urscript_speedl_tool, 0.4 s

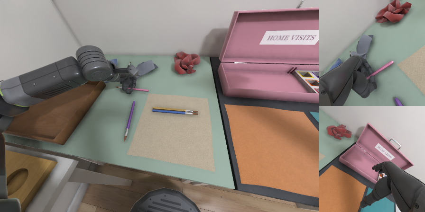R 388 143 173, 0 100 0, 19 0 98, 96, tips 15 -12 123, 21 106 124, 4 106 125, -13 107 122, -28 104 102. L -152 341 369, 0 100 0, -22 0 -98, 0, tips 18 -35 106, 19 -56 107, 6 -44 71, -10 -41 63, -22 -40 57. Base. Head 12 32. Camera 1117, -6 79 61, 100 7 0

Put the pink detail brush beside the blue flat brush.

speedl(in_tool([0.000, 0.000, 0.000, 0.00, 0.00, 0.00]), a=5) # right
rq_move(0) # right
set_thumb([0.000, 0.000, 0.000]) # right
set_index([0.000, 0.000, 0.000]) # right
set_middle([0.000, 0.000, 0.000]) # right
set_ring([0.000, 0.000, 0.000]) # right
set_little([0.000, 0.000, 0.000]) # right
speedl(in_tool([-0.001, -0.001, -0.024, 0.00, 0.00, 0.00]), a=5) # left
rq_move(255) # left
set_thumb([0.000, 0.000, 0.000]) # left
set_index([0.000, 0.000, 0.000]) # left
set_middle([0.000, 0.000, 0.000]) # left
set_ring([0.000, 0.000, 0.000]) # left
set_little([0.000, 0.000, 0.000]) # left
set_base([0.000, 0.000, 0.000])
set_head([0.00, 0.00])
